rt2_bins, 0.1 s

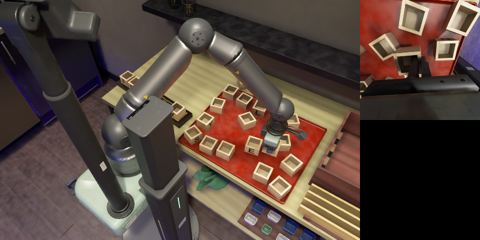R -345 -360 868, -1 0 -100, -16 99 0, 6. Base. Camera -509 296 1795, 44 -47 -76, -78 -62 -7

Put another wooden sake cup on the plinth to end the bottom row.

0 137 128 136 128 128 142 254 128 128 128
